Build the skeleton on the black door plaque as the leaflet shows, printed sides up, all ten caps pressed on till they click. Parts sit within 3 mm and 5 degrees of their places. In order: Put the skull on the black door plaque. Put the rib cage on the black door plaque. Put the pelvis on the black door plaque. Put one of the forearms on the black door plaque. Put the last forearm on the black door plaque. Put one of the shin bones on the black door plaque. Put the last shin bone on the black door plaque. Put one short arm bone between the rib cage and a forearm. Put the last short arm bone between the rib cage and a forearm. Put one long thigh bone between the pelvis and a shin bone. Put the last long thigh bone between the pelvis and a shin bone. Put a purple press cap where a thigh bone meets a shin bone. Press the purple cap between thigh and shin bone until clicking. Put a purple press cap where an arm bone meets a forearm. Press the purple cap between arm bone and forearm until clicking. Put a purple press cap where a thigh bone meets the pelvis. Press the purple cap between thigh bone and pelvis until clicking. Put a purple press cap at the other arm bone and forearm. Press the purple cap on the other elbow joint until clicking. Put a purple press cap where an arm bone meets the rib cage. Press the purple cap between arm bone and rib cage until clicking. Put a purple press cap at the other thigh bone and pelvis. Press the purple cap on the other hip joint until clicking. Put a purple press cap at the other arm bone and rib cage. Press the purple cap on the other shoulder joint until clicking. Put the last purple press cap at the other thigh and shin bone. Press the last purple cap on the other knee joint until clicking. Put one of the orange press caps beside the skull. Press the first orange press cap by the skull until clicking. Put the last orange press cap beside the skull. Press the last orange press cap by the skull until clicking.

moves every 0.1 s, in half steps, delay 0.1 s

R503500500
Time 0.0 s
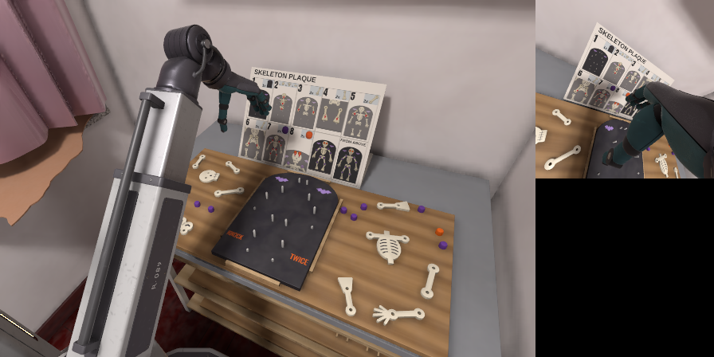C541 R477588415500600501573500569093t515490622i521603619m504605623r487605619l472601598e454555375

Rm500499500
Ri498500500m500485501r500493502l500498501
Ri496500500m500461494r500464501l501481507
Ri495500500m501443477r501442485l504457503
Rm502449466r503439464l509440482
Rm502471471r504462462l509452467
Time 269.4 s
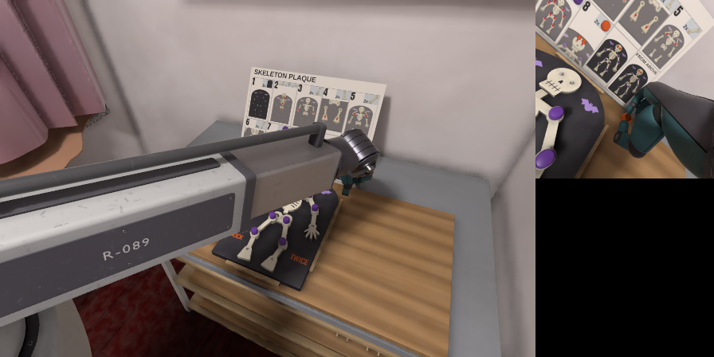C541 R541635398500600499541501591000t517534603i518563605m507535582r492530574l483532566e514579356

R412512555502504501500
R434516541500504500500
R461518524
R482514512
R495508504
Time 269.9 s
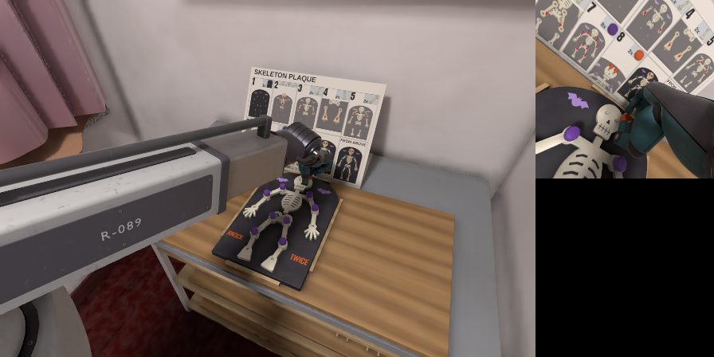C541 R520638411500600499545500589000t517534603i518563605m507535582r492530574l483532566e494581366

R500502500502500501500
hold
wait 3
R503500500
hold
R503500500
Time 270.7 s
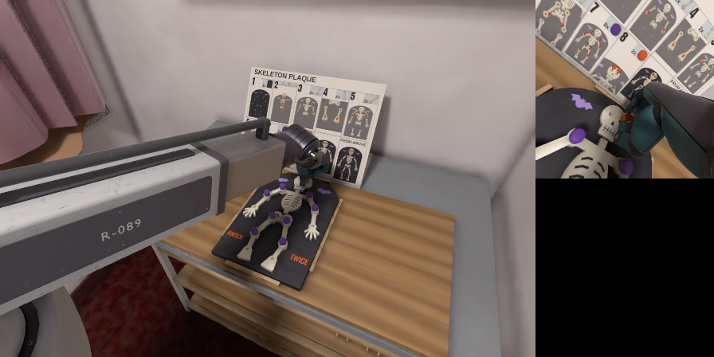C541 R519639411500600500545500589000t517534603i518563605m507535582r492530574l483532566e494582366

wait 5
R503504500
R504506498
R502508497
R501508498
R500508500
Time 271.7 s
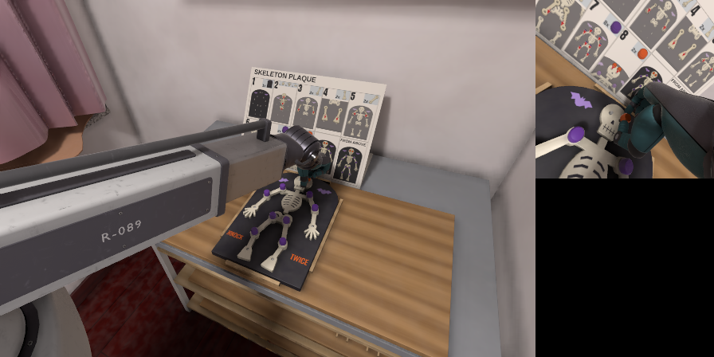C541 R519640411500600500545500589000t517534603i518563605m507535582r492530574l483532566e494583366

R502508501
R501508498
R501506498
hold
hold
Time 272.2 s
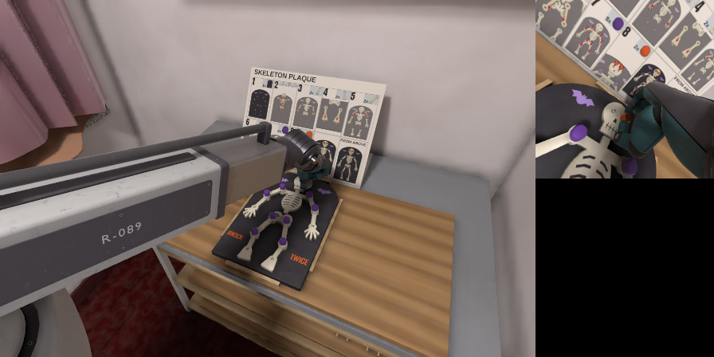C541 R519642411500600500545500589000t517534603i518563605m507535582r492530574l483532566e494585366

hold
hold
Rt501500500i500499500r500500501
Rt500499500i500501500r500500501
Rr500500499
Rt500498500i500502500r500500499
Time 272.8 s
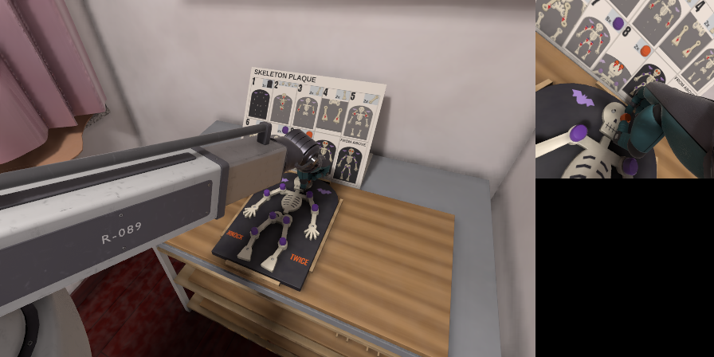C541 R519642411500600500545500589001t518533603i518564605m507535582r492530575l483532566e494585366

Rt500498500
Rt500497500m500500501r500500501l500500501
Rm500501503r499500502l499500502
R502498501r499501502
R502492501t500499501m500501503r499501502l500501502
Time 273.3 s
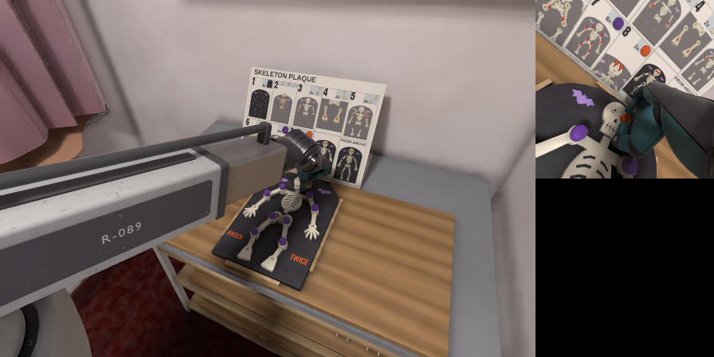C541 R519642411500600500545500589005t518530603i518565605m507535583r492531575l482532567e494585366

R501486498m499501503l500501502
R499480494r500500501l500501502
R497480488
R494488478
R494500478
